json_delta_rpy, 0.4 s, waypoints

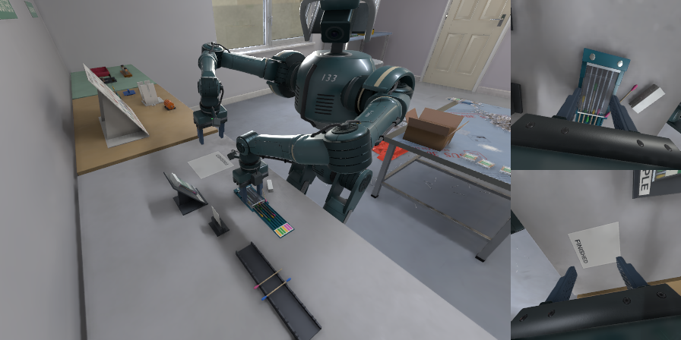R 428 -209 155, 0 -26 -96, 100 0 0, 72. L 408 33 21, 0 -1 -100, -100 -1 0, 52. Base. Camera 718 544 558, -44 -68 -58, -83 56 -4

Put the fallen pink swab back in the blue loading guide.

{"right": {"position": {"x": 0.1, "y": 0.1, "z": -0.1}}, "left": {"position": {"x": 0.0, "y": 0.0, "z": 2.0}, "grip": 0.57}, "base": {"forward": 0.0, "left": -0.1, "turn_left": 0.0}}
